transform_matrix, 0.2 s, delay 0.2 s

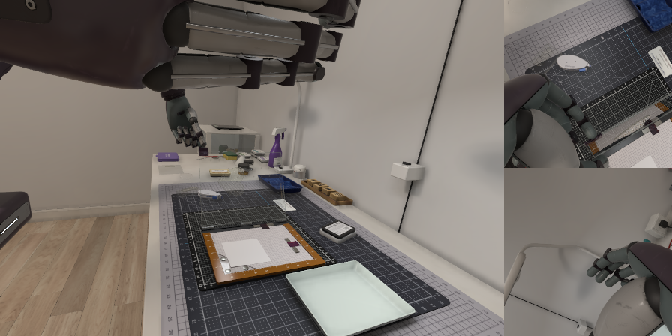R 536 -314 436, 73 67 14, 69 -72 -10, 114, tips 15 -24 137, 21 109 141, 4 109 141, -13 110 136, -28 111 118. L 601 166 230, 34 -64 -68, -15 -76 64, 10, tips 15 -23 139, 15 -59 140, 7 -35 80, -9 -32 70, -22 -32 63. Camera 485 -502 366, 36 89 -27, 93 -35 8
right matrix: -0.029 0.686 0.727 0.536 -0.168 -0.720 0.673 -0.314 0.985 -0.103 0.136 0.436; gripper: 0.114; thumb: 0.015 -0.024 0.137; index: 0.021 0.109 0.141; middle: 0.004 0.109 0.141; ring: -0.013 0.110 0.136; little: -0.028 0.111 0.118
left matrix: 0.928 -0.150 0.342 0.601 0.115 -0.757 -0.643 0.166 0.356 0.636 -0.685 0.230; gripper: 0.010; thumb: 0.015 -0.023 0.139; index: 0.015 -0.059 0.140; middle: 0.007 -0.035 0.080; ring: -0.009 -0.032 0.070; little: -0.022 -0.032 0.063

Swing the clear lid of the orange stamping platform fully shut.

right matrix: -0.030 0.687 0.726 0.536 -0.167 -0.720 0.674 -0.314 0.986 -0.101 0.136 0.436
left matrix: 0.835 -0.396 0.382 0.600 -0.267 -0.899 -0.347 0.059 0.480 0.188 -0.857 0.230; gripper: 0.011; thumb: 0.014 -0.022 0.139; index: 0.015 -0.061 0.141
